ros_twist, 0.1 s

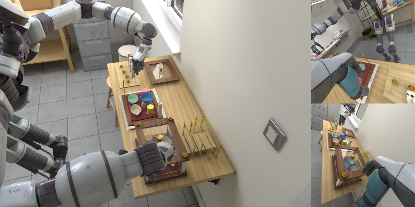R 628 -560 236, 0 -1 -100, 71 71 -1, 90, tips 21 3 153, 34 113 154, 9 113 155. L 698 198 157, 0 -1 -100, 64 77 -1, 20, tips 21 -30 153, 23 -87 155, 9 -54 93. Base. Camera 479 -1037 1067, 19 69 -70, 97 -25 1

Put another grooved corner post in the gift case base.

right_twist: {linear: {x: 0.000, y: 0.000, z: 0.000}, angular: {x: 0.00, y: 0.00, z: 0.00}}
right_gripper: {position: 0.090}
right_thumb: {thumb_x: 0.000, thumb_y: 0.000, thumb_z: 0.000}
right_index: {index_x: 0.000, index_y: 0.000, index_z: 0.000}
right_middle: {middle_x: 0.000, middle_y: 0.000, middle_z: 0.000}
left_twist: {linear: {x: -0.027, y: 0.152, z: 0.001}, angular: {x: 0.02, y: -0.01, z: -1.11}}
left_gripper: {position: 0.020}
left_thumb: {thumb_x: 0.000, thumb_y: 0.000, thumb_z: 0.000}
left_index: {index_x: 0.000, index_y: 0.000, index_z: 0.000}
left_middle: {middle_x: 0.000, middle_y: 0.000, middle_z: 0.000}
cmd_vel: {linear: {x: 0.000, y: 0.000}, angular: {z: 0.00}}
